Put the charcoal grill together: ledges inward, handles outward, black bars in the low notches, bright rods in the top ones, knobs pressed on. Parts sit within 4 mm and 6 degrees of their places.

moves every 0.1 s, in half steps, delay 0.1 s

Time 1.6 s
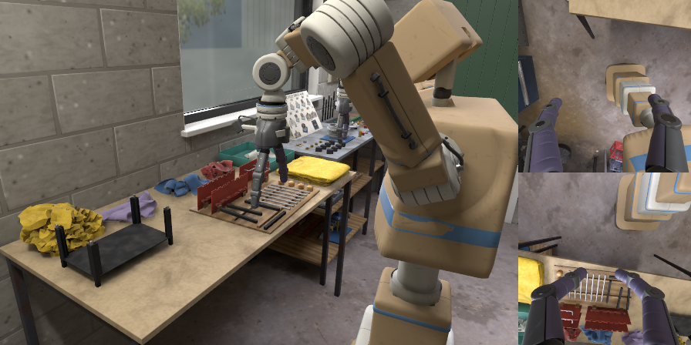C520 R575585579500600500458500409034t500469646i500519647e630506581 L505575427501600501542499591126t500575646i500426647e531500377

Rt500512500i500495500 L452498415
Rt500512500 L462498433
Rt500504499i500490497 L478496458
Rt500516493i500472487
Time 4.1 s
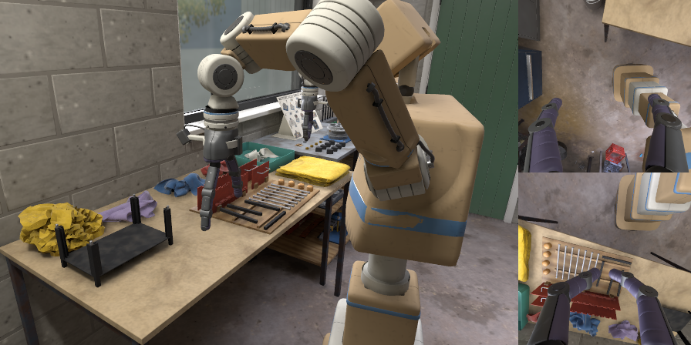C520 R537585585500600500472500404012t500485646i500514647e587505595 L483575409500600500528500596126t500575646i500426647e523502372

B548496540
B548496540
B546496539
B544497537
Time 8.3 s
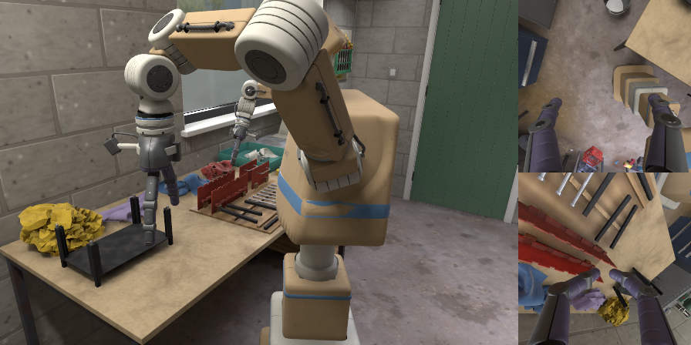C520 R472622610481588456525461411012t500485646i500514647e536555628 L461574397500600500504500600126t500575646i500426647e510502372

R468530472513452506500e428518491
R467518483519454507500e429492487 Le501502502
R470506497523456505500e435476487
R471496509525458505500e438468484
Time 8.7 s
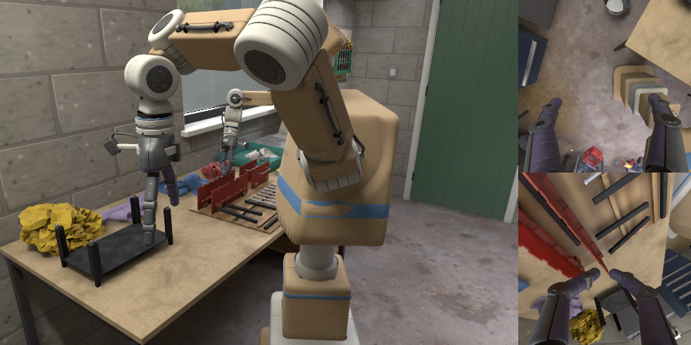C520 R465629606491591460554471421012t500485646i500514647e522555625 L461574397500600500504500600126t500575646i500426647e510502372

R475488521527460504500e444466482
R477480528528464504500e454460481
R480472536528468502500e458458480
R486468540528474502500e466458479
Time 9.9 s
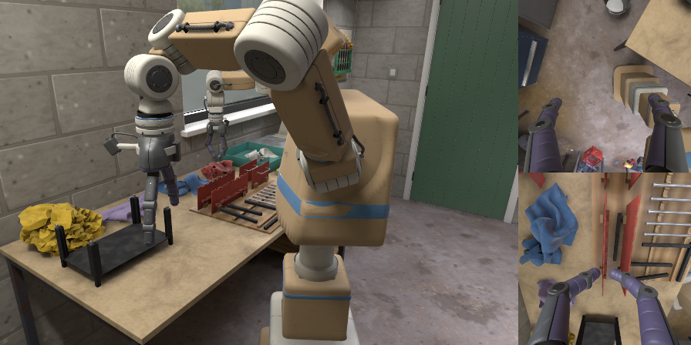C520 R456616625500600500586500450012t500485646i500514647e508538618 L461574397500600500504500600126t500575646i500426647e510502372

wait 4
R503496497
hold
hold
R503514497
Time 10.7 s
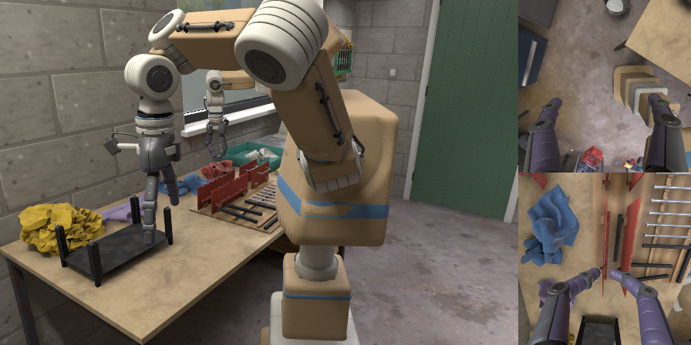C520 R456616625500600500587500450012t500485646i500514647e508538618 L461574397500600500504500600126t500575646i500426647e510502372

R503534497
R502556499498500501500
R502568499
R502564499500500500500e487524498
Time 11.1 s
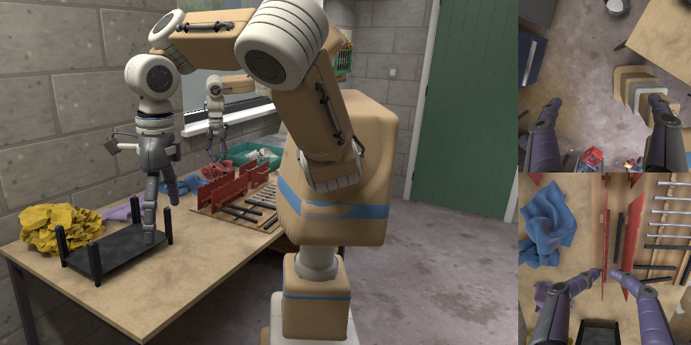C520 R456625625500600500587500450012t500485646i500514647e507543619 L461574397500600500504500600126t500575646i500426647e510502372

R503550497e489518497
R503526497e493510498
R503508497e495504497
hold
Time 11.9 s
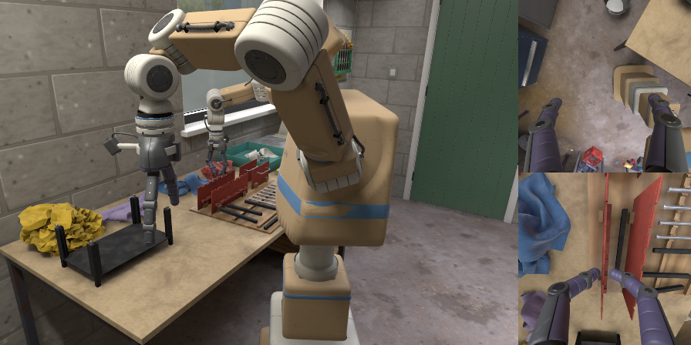C520 R457635625500600500587500450012t500485646i500514647e507545619 L461574397500600500504500600126t500575646i500426647e510502372

R513490521
R513510521
R510512512
R505504503
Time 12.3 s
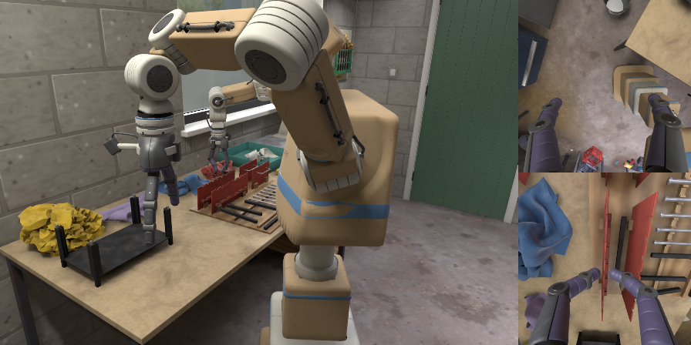C520 R459634629500600500587500450012t500485646i500514647e508545619 L461574397500600500504500600126t500575646i500426647e510502372

hold
hold
hold
hold
R501514497
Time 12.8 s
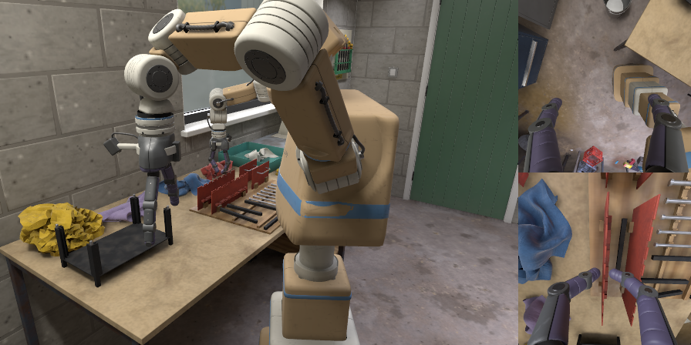C520 R459635629500600500587500450012t500485646i500514647e508546619 L461574397500600500504500600126t500575646i500426647e510502372

R501532496501502502500
R501540496
R503534497
R504520499
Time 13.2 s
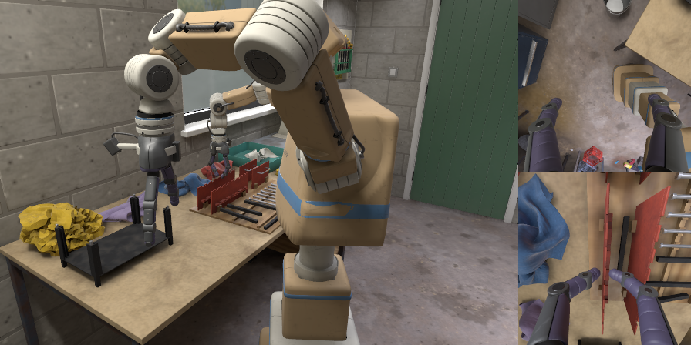C520 R459642629500600500586500450012t500485646i500514647e507549619 L461574397500600500504500600126t500575646i500426647e510502372

hold
hold
R501496497
Rt500505500i500495500
hold
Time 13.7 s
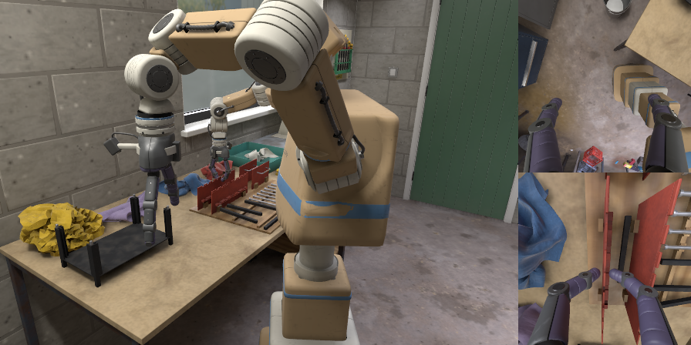C520 R459644629499600500586500450012t500486646i500514647e507550619 L461574397500600500504500600126t500575646i500426647e510502372

R501498497t500505500i500494500
R501500497t500505500i500494500
Rt500505500i500494500
R504500499t500507497i500489495e498510501
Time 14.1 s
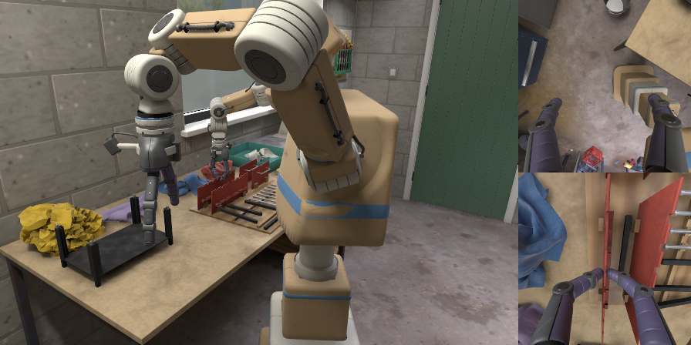C520 R458644629499600500586500450000t500492646i500509647e507550619 L461574397500600500504500600126t500575646i500426647e510502372

Rt500521487i500468478e499512503
Rt500532475i500454459
R502496499t500535472i500452454
R502492499t500535473i500451454
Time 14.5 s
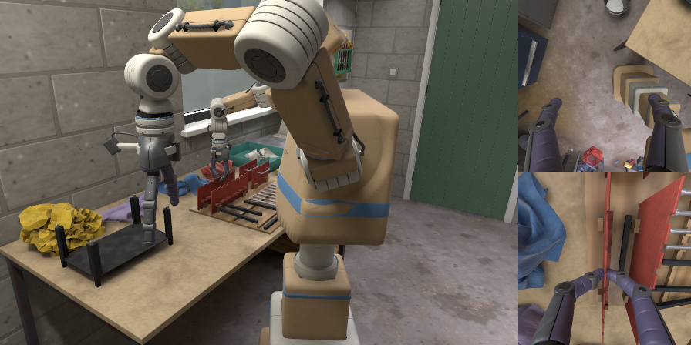C520 R459644629500600500586500450000t500494645i500507646e507551620 L461574397500600500503500600126t500575646i500426647e510501371

R501488497t500534474
R501474497
R501460497
R503452497
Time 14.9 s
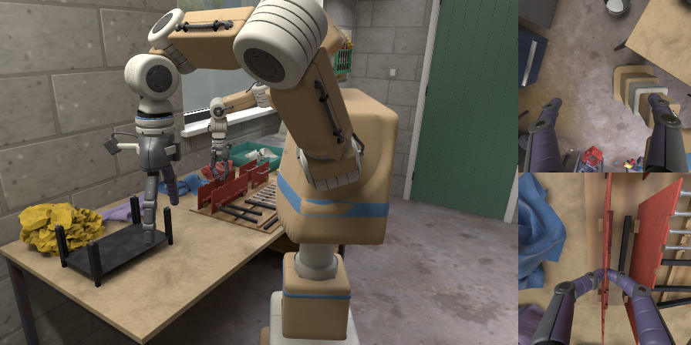C520 R459642629500600500586500450000t500495645i500507646e508550620 L461574398500600500504500600126t500575646i500426647e510502371

R501454497
R501464497
hold
hold
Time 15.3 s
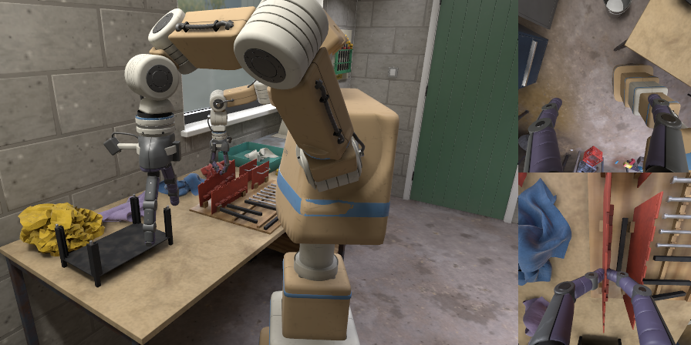C520 R459635629499600500586501450000t500495645i500507646e509548620 L461574397500600500504500600126t500575646i500426647e510502371

hold
R503502497
R503512495
R503516497
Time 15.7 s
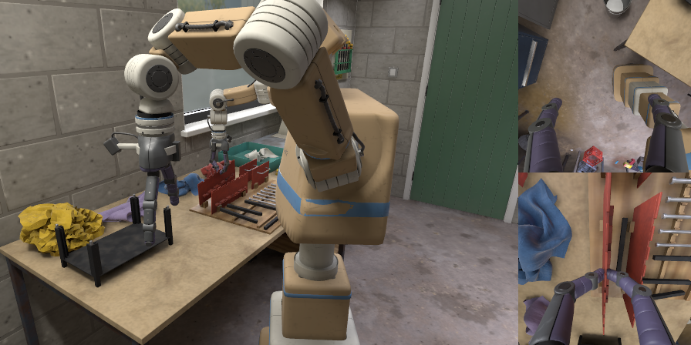C520 R459637629500600500586500450000t500495645i500507646e509548620 L461574397500600500504500600126t500575646i500426647e510502371

R501512497
R503510497
R503510497
R503512497
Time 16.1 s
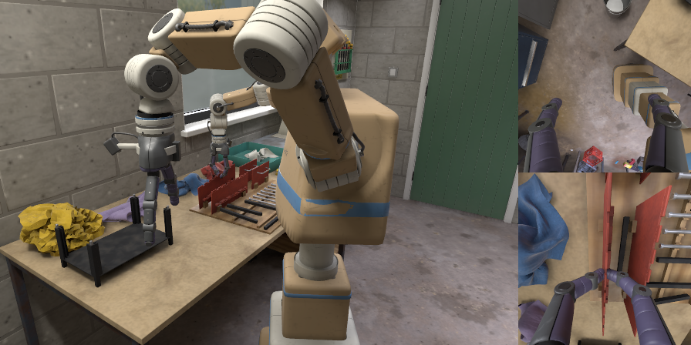C520 R459641629500600500586500450000t500495645i500507646e508550620 L461574397500600500504500600126t500575646i500426647e510502371

R501510497
R501504497
hold
hold
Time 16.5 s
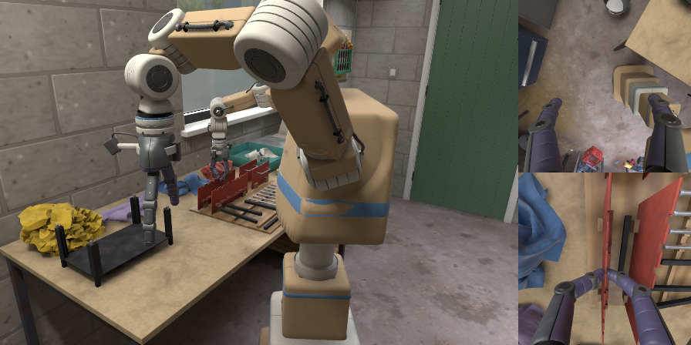C520 R459644629500600500586500450000t500495645i500507646e507551620 L461574397500600500504500600126t500575646i500426647e510502371

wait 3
R501492497
hold
hold
R501496497t500527482i500459468
Rt500510495i500484492
Rt500499500i500501500
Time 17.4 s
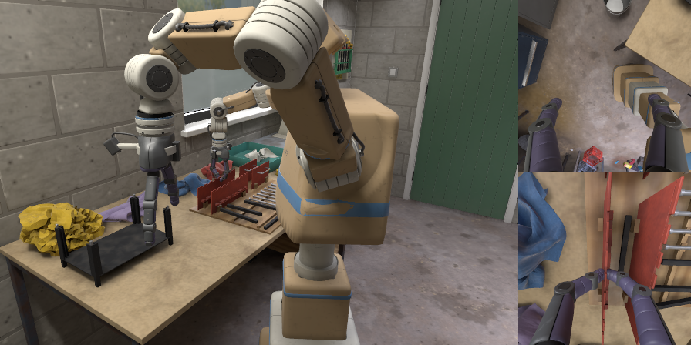C520 R459644629500600500586500449000t500494645i500507646e507551620 L461574397500600500504500600126t500575646i500426647e510502371

Rt500497500i500503500
R502492499t500496500i500504500
Rt500493500i500506499
R504496499t500495501i500505500
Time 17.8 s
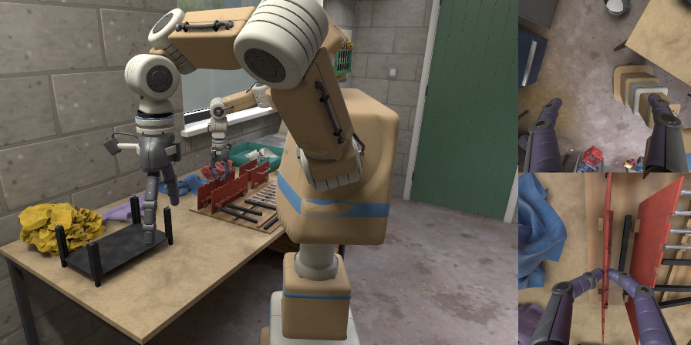C520 R458644629499600500586501450004t500490645i500511647e507551620 L461574397500600500504500600126t500575646i500426647e510502371

R503498497i500503500
R499498490
R494498481t500499500
R491496478
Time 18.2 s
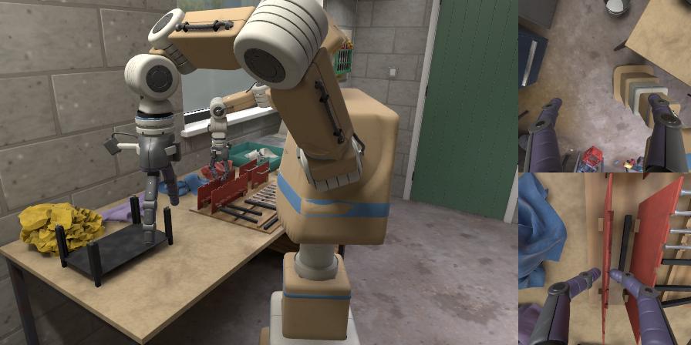C520 R458644628499600500586501450012t500486646i500514646e507551619 L461574397500600500504500600126t500575646i500426647e510502371

R491496480
R496496487
hold
hold
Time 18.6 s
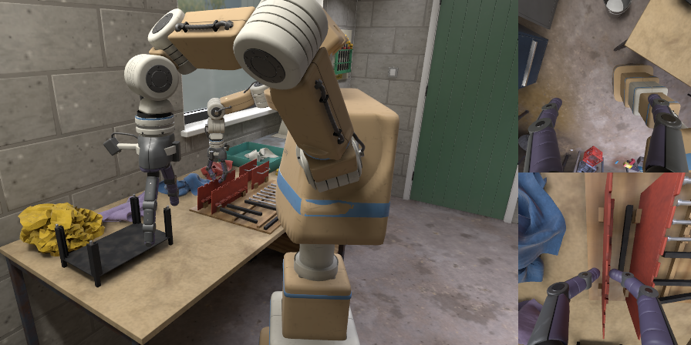C520 R456644625499600500586500450013t500485646i500514646e505551619 L461574397500600500504500600126t500575646i500426647e510502371

hold
Rt500504500i500496500
R501494497
R501496497t500504500i500496500
Rt500504500i500495500
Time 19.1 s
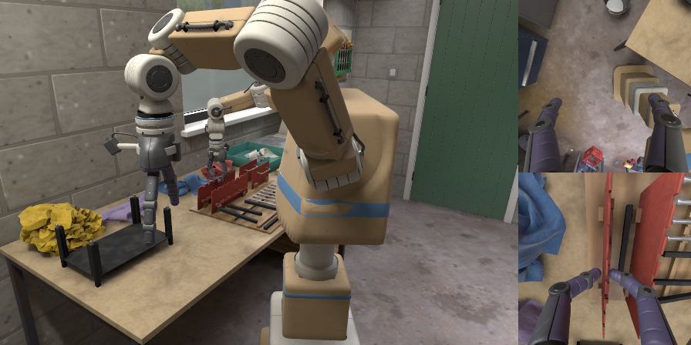C520 R456644625499600500586501450006t500488646i500511646e505551619 L461574397500600500504500600126t500575646i500426647e510502371

R504500499t500504500
Rt500504500i500495500
Rt500501500i500499500
R502496499t500514492i500478487
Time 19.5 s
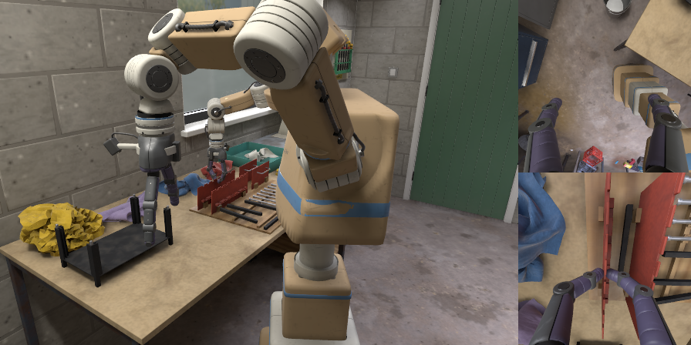C520 R456644625499600500586500450000t500492646i500508647e505551619 L461574397500600500504500600126t500575646i500426647e510502371

R501494497t500528481i500460469
R501490497t500535472i500451454
R501474497t500534474i500452456
R501460497
R503452497
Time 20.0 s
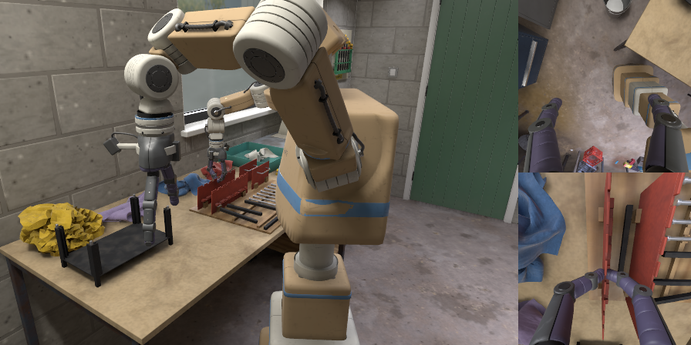C520 R456642625500600500586500450000t500494644i500507645e506550619 L461574398500600500504500600126t500575646i500426647e510502371

R503450497
R501462497
hold
hold
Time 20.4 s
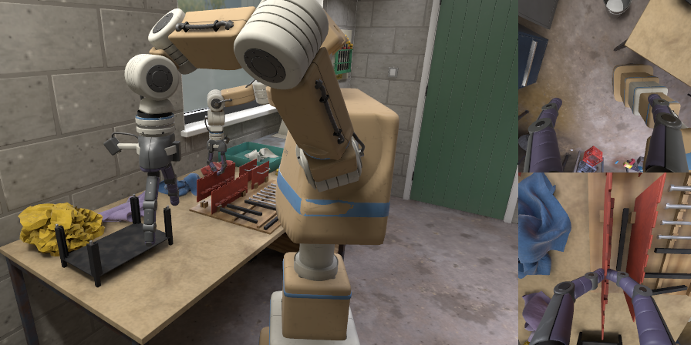C520 R456635625499600500586501449000t500494644i500507645e507548619 L461574397500600500504500600126t500575646i500426647e510502371

hold
hold
hold
R503486497
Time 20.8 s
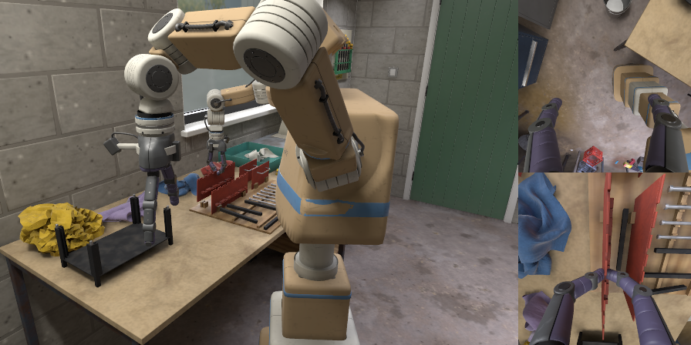C520 R456635625499600500586500450000t500494644i500507645e507548619 L461574397500600500504500600126t500575646i500426647e510502371

R503480497
R501470497
R501464497
R501460497
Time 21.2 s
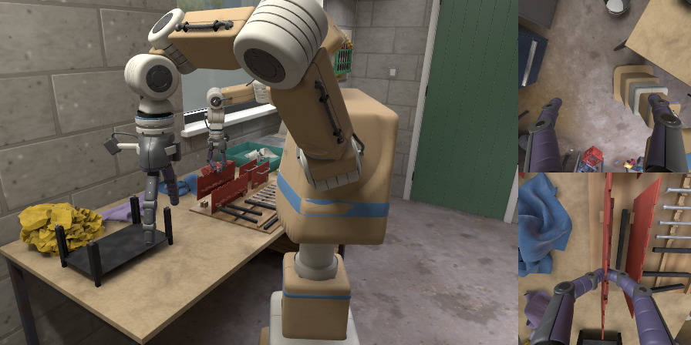C520 R456632625499600500586501449000t500494644i500507645e507546619 L461574397500600500504500600126t500575646i500426647e510502371

R503460497
R503466497
R503476497
R503484497
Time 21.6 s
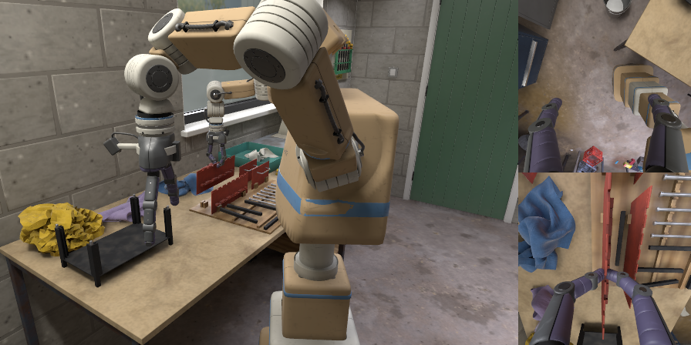C520 R456626625499600500586501450000t500494644i500507645e508544619 L461574397500600500504500600126t500575646i500426647e510502371

hold
hold
hold
hold
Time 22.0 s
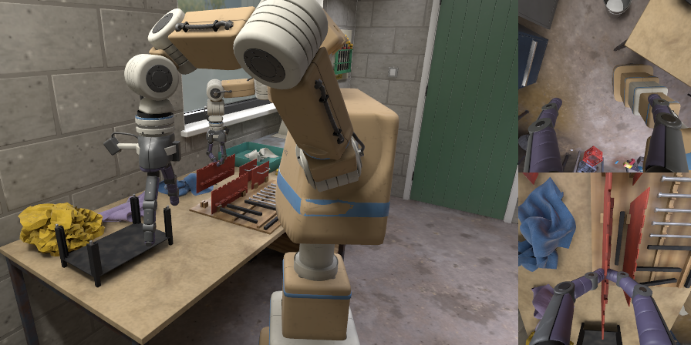C520 R456626625499600500586500449000t500494644i500507645e508544619 L461574397500600500504500600126t500575646i500426647e510502371

hold
R503494497
hold
hold
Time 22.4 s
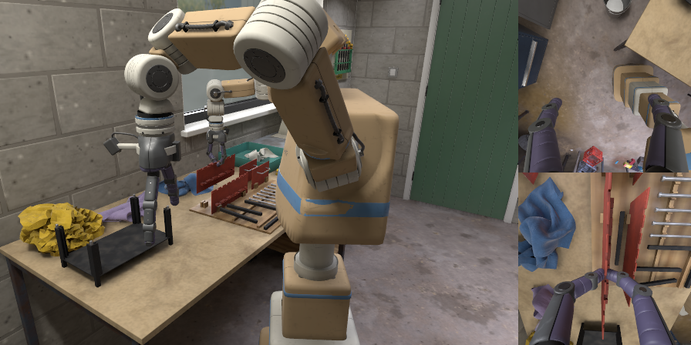C520 R456626625499600500586500450000t500494644i500507645e508544619 L461574397500600500504500600126t500575646i500426647e510502371

hold
R503486497 L503494497e492504502
R503476497e495490497 L503482497e487500498
R501460497e495474497 L503468497e487482498
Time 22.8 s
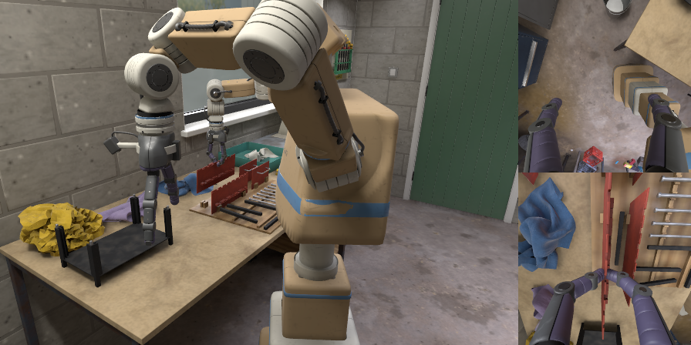C520 R456625625500600500586500450000t500494644i500507645e508544619 L461573397500600500504500600126t500575646i500426647e509502371

R501444497e494458495 L501452497e490460503
R503434497e494446495 L503442497e494450508
R503442497e494450495 L503450497e496454508
R503448497e494454495 L503454497e495456506
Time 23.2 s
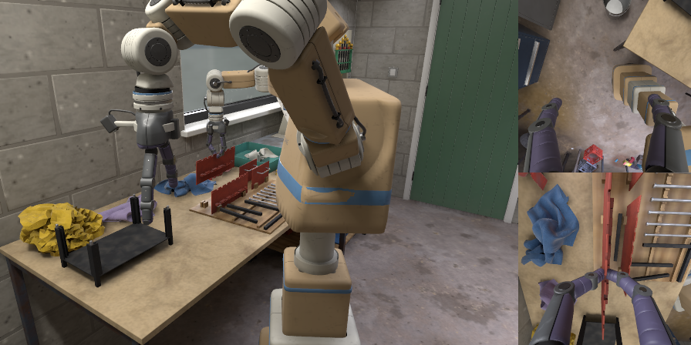C520 R456614625499600500586501450000t500494644i500507645e508534619 L461563397500600500504500600126t500575646i500426647e509493371

R503452497e492458496 L503458497e495456504
R501450497e492456496 L501456497e495456504
R501452497e492456496 L503458497e493456504
R503460497e493462498 L503466497e492460501
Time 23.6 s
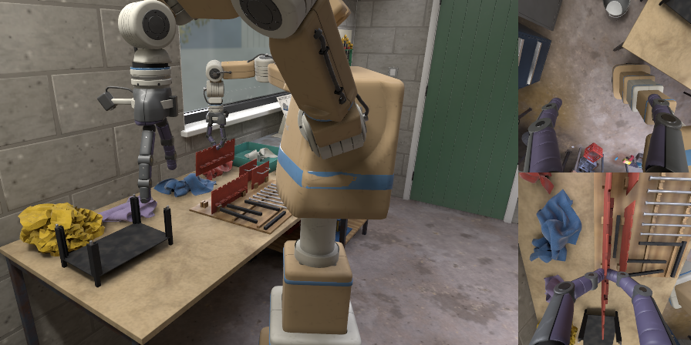C520 R456605625499600500586500450000t500494644i500507645e508525619 L461554397500600500504500600126t500575646i500426647e509484371

Re495480497 L503484497e491478499
R503488497
hold
hold
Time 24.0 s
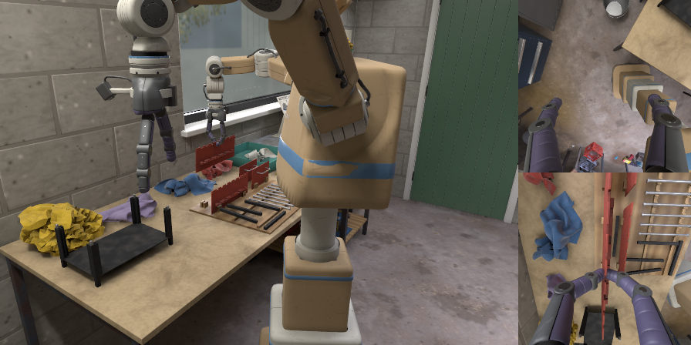C520 R456604625500600500586500450000t500494644i500507645e508523619 L461552397500600500504500600126t500575646i500426647e508481370

hold
hold
Rt500533475i500452455 B502501507
B506502520
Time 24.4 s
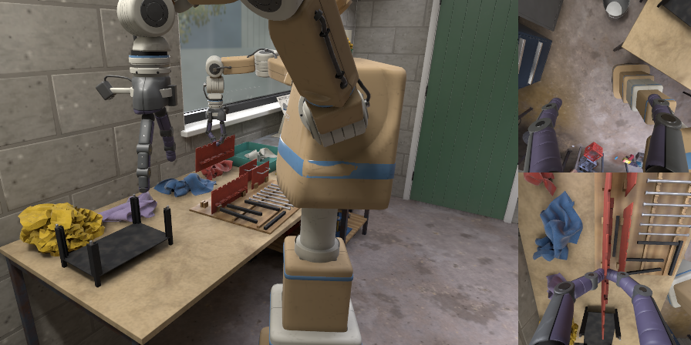C520 R456603624499600500587500450000t500494644i500507645e507523619 L461552397500600500503500600126t500575646i500426647e509481370

B510504535
B514506549
B517508561
B519509568
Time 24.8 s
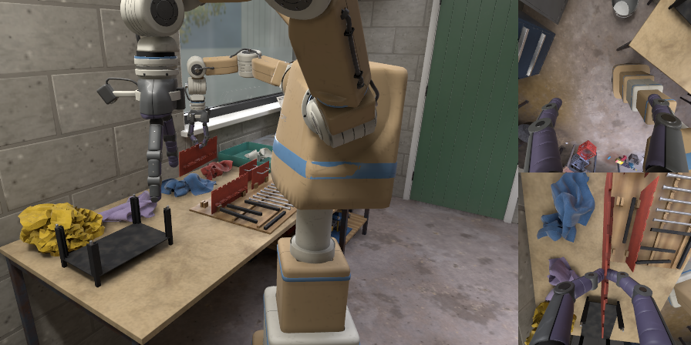C520 R433604609500600500592500462000t500494644i500507645e484523611 L467552385500600500490500600126t500575646i500426647e518482364

B522510575
B522510575
B521510575
L504498500 B519509570
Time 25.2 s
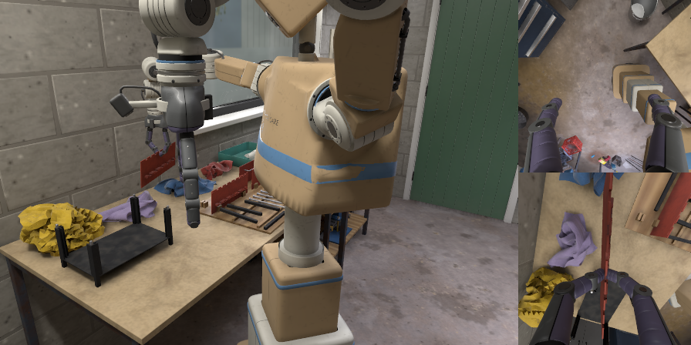C520 R399603578500600500598500482000t500494644i500506645e450523591 L482552366500600500469500595126t500575646i500426647e536482357

B517507560
B514506548
B510505535
B506503520
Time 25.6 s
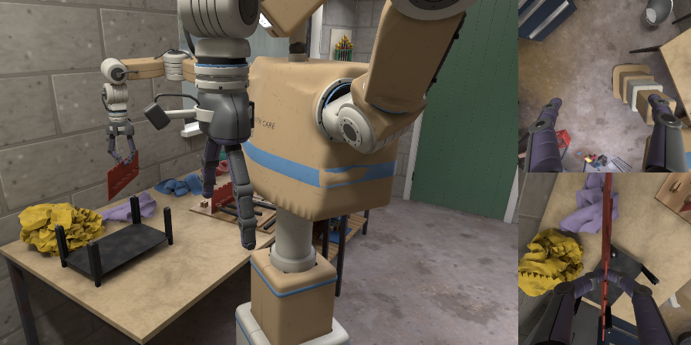C520 R382603554500600500600500497000t500494644i500506645e430523574 L494552356500600500455500590126t500575646i500426647e549481355

hold
hold
hold
hold
